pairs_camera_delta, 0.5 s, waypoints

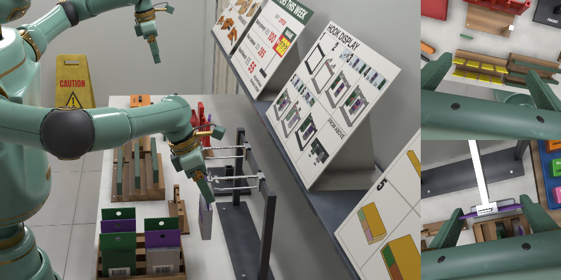R -9 114 1221, 37 81 45, 14 43 -89, 83. L -183 -290 1728, 21 87 45, 14 43 -89, 110. Base. Camera 856, 4 -90 -43

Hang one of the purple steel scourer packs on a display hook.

R: position x=+7 y=+0 z=+1 rotation rx=+0.0 ry=+0.1 rz=-0.1 grip=-4 | L: position x=+0 y=+0 z=-1 rotation rx=+0.2 ry=-0.1 rz=+0.2
